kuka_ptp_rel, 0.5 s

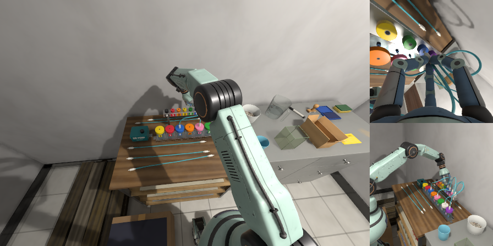R joints -16 51 58 -36 69 107, 662 60 1003, 16 -50 -85, 20 -83 52, 6, tips 0 -15 145, 10 0 143, -9 0 143. Torso joints 303. Base. Head -6 50. Camera 47 202 1552, 64 -7 -77, -11 -99 0

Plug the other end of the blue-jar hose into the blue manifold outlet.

PTP_REL {A1 -0.03, A2 0.80, A3 -0.28, A4 -0.10, A5 -0.38, A6 0.32}
GRIP(4.8)
